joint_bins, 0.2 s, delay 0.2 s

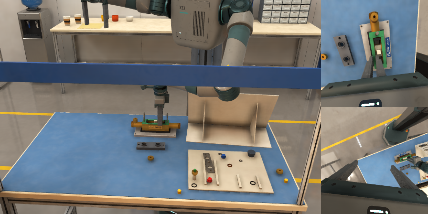R joints 112 80 -80 127 -67 112 -128, 384 -436 519, 0 0 -100, 0 100 0, 128. L joints 54 17 -92 109 -126 89 33, 415 -13 68, -1 -2 -100, -87 -49 2, 11. Torso joints 929. Base. Camera 1619 788 889, -74 -49 -45, -55 83 0

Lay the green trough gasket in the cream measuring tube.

128 128 128 128 128 128 128 255 128 128 128 128 128 128 128 51 128 128 128 128
